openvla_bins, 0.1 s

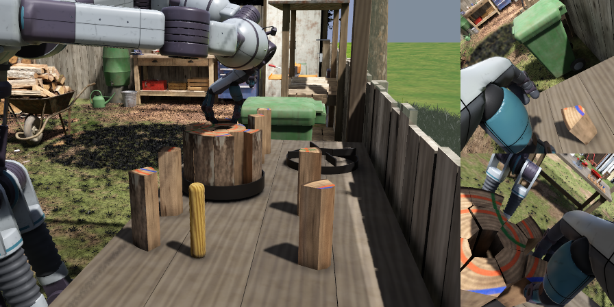R -21 -111 1541, 1 96 28, -100 1 1, 43, tips 21 26 153, 30 86 154, 6 91 154. L 83 -279 1818, 1 97 26, -6 26 -96, 85, tips 21 -5 154, 30 -111 155, 6 -111 154. Base. Camera 1344, -1 -97 -26

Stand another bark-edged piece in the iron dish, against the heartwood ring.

128 130 128 128 128 128 59 128 128 128 128 128 128 128 128 128 128 128 128 128 128 128 183 128 128 128 128 128 128 128 128 128 128 128 128
